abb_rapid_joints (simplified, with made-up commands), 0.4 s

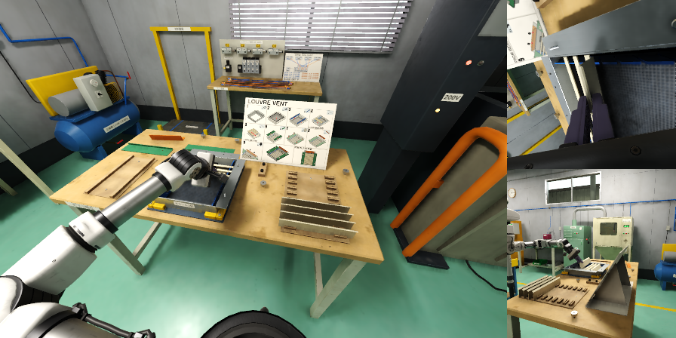R joints -83 90 86 117 110 54 61, 794 155 99, 70 -11 -70, -69 16 -71, 5. Torso joints 548. Base. Head 0 39. Camera 256 0 551, 78 0 -63, 0 -100 0
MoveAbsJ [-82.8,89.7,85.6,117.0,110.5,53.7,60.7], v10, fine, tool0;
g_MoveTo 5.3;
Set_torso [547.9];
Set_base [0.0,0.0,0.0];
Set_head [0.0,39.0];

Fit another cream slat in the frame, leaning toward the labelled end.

MoveAbsJ [-84.4,87.9,87.1,117.8,110.3,52.3,61.9], v50, fine, tool0;
g_MoveTo 0.0;
Set_base [0.1,0.1,0.0];
